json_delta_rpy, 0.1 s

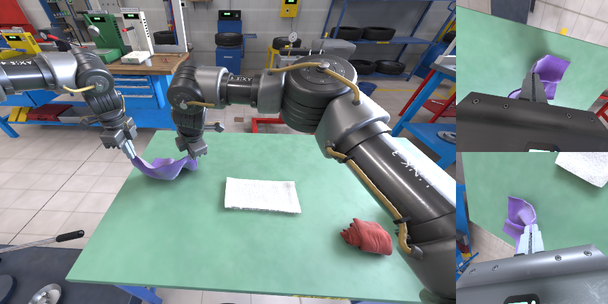R 573 124 973, 29 16 -94, -77 -54 -33, 3. L 582 339 969, 1 0 -100, 100 -5 1, 3. Base. Head 0 42. Camera 135 0 1382, 74 0 -67, 0 -100 0

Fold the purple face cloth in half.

{"right": {"position": {"x": -6.0, "y": -8.4, "z": 12.7}, "rotation": {"roll": -0.2, "pitch": 1.6, "yaw": -3.2}, "grip": 0.00}, "left": {"position": {"x": -5.6, "y": -7.0, "z": 13.8}, "grip": 0.04}}
